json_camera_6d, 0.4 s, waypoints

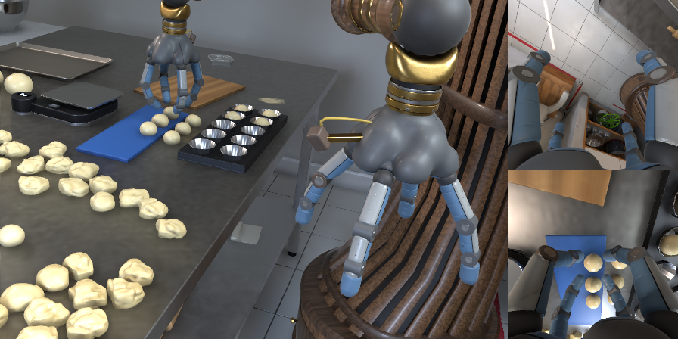R -213 -175 1480, -9 90 43, 46 42 -78, 56, tips 0 -37 179, 38 0 179, 0 38 179, -38 0 179. L 164 91 735, -9 90 42, -86 -28 42, 195, tips 0 110 179, 110 0 179, 0 -110 179, -110 0 179. Base. Camera 543, 9 -90 -42
{"right": {"position": [-0.213, -0.175, 1.480], "rotation": [0.885, -0.122, 0.450, 0.457, 0.422, -0.783], "gripper": 0.056, "thumb": [0.000, -0.037, 0.179], "index": [0.038, 0.000, 0.179], "middle": [0.000, 0.038, 0.179], "ring": [-0.038, 0.000, 0.179]}, "left": {"position": [0.164, 0.091, 0.735], "rotation": [-0.498, 0.328, -0.803, -0.863, -0.283, 0.420], "gripper": 0.195, "thumb": [0.000, 0.110, 0.179], "index": [0.110, 0.000, 0.179], "middle": [0.000, -0.110, 0.179], "ring": [-0.110, 0.000, 0.179]}, "base": [0.000, 0.000, 0.000]}

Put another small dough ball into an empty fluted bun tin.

{"right": {"position": [-0.215, -0.156, 1.488], "rotation": [0.885, -0.119, 0.451, 0.456, 0.422, -0.784], "gripper": 0.037, "thumb": [0.000, -0.029, 0.178], "index": [0.028, 0.000, 0.178], "middle": [0.000, 0.028, 0.178], "ring": [-0.029, 0.000, 0.178]}, "left": {"position": [0.164, 0.091, 0.735], "rotation": [-0.498, 0.328, -0.803, -0.863, -0.282, 0.420], "gripper": 0.195, "thumb": [0.000, 0.110, 0.179], "index": [0.110, 0.000, 0.179], "middle": [0.000, -0.110, 0.179], "ring": [-0.110, 0.000, 0.179]}, "base": [0.000, 0.000, 0.000]}
